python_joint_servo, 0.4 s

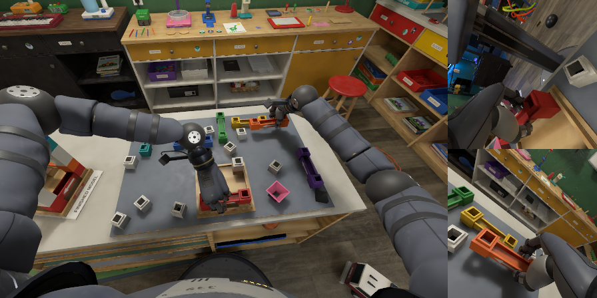R joints 52 25 -48 74 36 -65 24, 687 -171 72, 0 0 -100, 98 18 0, 22, tips 15 28 124, 24 65 126, 7 65 125, -10 41 58, -21 41 52. L joints 86 32 -114 108 125 -54 -120, 339 31 64, 7 -36 -93, 98 21 -1, 25, tips 14 -24 125, 24 -64 126, 6 -65 125, -10 -43 56, -22 -42 51. Torso joints 627. Base. Head 4 53. Camera 124 5 610, 60 4 -80, 7 -100 0
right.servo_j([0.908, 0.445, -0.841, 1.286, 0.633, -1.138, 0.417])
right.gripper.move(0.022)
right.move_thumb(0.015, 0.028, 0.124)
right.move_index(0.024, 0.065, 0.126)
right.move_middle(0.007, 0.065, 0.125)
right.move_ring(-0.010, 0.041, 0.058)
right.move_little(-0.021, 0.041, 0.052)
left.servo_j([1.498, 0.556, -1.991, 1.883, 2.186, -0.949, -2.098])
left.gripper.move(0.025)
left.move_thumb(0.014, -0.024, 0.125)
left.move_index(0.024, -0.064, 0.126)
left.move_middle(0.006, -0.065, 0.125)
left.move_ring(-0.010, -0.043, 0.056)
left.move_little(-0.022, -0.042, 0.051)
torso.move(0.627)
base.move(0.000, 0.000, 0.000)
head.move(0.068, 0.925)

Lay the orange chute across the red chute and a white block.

right.servo_j([0.931, 0.532, -0.841, 1.547, 0.800, -1.263, 0.307])
right.gripper.move(0.008)
right.move_thumb(0.017, 0.052, 0.116)
right.move_index(0.022, 0.053, 0.122)
right.move_middle(0.006, 0.054, 0.121)
right.move_ring(-0.011, 0.043, 0.056)
left.servo_j([1.512, 0.562, -1.982, 1.895, 2.192, -0.959, -2.087])
left.gripper.move(0.049)
left.move_thumb(0.014, -0.013, 0.125)
left.move_index(0.024, -0.079, 0.125)
left.move_middle(0.006, -0.079, 0.125)
left.move_ring(-0.010, -0.042, 0.059)
left.move_little(-0.022, -0.040, 0.054)
head.move(0.065, 0.925)
